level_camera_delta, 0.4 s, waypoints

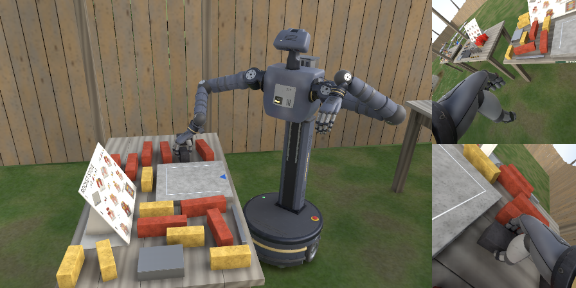R -183 907 1788, 1 100 1, -95 1 -31, 44, tips 16 16 124, 20 76 125, 4 75 126, -13 75 122, -27 74 109. L 463 577 1395, 0 100 0, 63 0 78, 72, tips 15 -4 125, 21 -90 126, 4 -90 125, -12 -91 122, -28 -92 108. Base. Camera 951, 0 43 90, 100 0 0

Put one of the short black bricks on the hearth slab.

R518442484499488500486t501532492i500482496m500490498r500497499l500499500 L501500500500500500501t500500500i500500500m500500500r500500500l500499500 B499500500
